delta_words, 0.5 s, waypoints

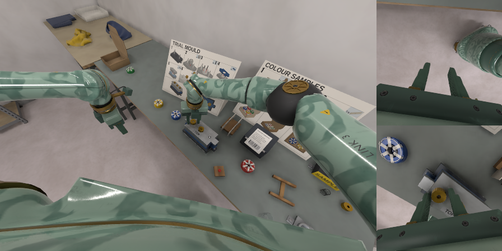R 25 523 378, -1 100 0, 100 1 7, 38. L -267 444 292, 0 100 0, 56 0 -83, 39. Base. Camera 613, 0 83 56, 100 0 0

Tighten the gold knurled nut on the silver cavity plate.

R down 1 cw 6 close 38 L right 0 tipaway 0 B500500500
